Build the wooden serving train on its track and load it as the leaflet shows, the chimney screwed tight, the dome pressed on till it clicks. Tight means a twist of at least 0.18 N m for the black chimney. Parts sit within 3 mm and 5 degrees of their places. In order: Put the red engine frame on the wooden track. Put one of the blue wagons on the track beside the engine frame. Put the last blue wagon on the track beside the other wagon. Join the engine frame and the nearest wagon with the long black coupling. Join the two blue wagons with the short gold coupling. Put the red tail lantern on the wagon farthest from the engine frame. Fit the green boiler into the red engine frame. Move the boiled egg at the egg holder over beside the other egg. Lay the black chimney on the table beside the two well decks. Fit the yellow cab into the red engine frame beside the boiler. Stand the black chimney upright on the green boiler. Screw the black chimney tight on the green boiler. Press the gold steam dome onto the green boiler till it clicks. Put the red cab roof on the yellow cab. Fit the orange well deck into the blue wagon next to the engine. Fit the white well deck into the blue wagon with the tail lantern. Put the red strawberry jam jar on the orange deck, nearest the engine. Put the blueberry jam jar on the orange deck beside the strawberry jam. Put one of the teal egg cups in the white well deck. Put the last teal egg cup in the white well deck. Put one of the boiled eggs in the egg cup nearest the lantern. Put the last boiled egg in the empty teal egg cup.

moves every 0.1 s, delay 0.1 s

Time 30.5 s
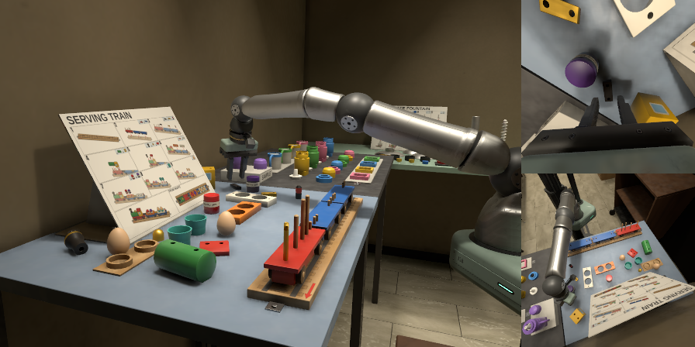C512 R483573570488597523412500452033e563516503

hold
R500508500
R500516499
R500518499
R500514499
R500508500
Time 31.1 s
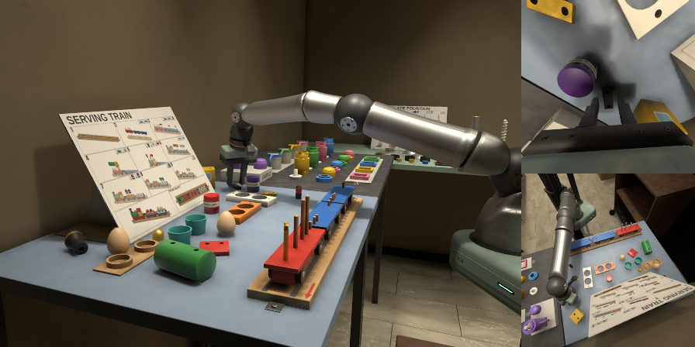C512 R483580570488597523412500452033e562517502

hold
hold
R500500500500501500476
hold
hold
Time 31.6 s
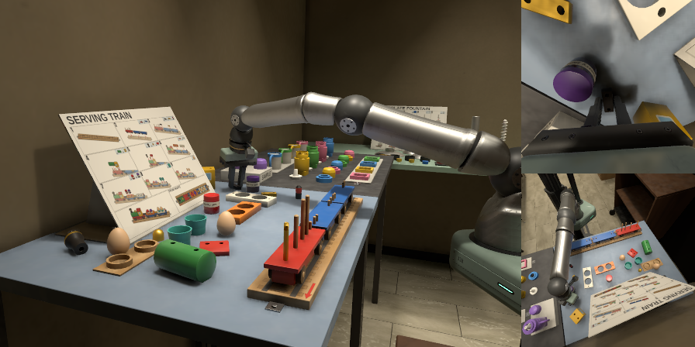C512 R483581570488597523412500453017e562517502

hold
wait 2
R500487499
R501473496
R506464483500503500500
R511464467500506500500e504456461
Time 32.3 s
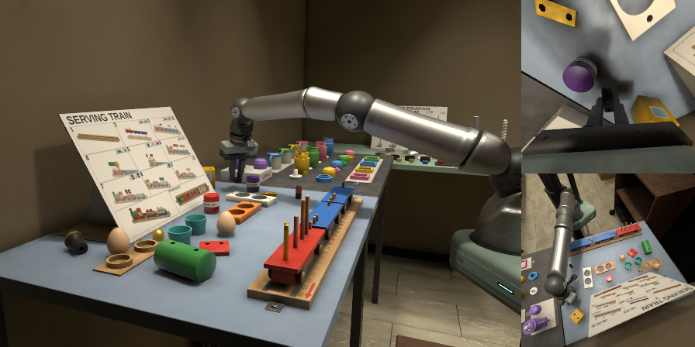C512 R484571567488597523411500455017e563511499

R516472453500508500500e506452447
R520485446500510499500
R521491442500511499500
R520492441500511499500
R520493441500511499500
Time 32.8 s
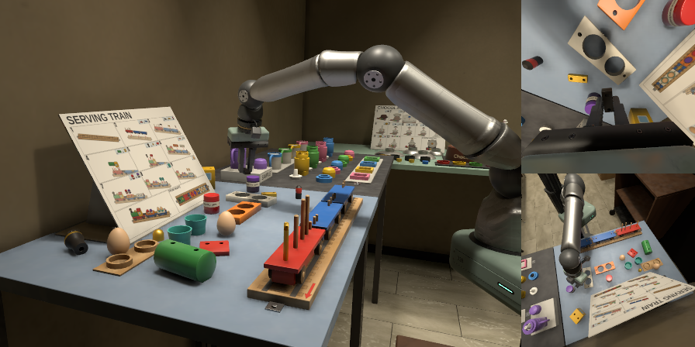C512 R494561537492597525404499472017e570487469

R520493441500511499500
R521492441500511499500
R520492442500511500500
R520493442500511500500
R520493441500511499500
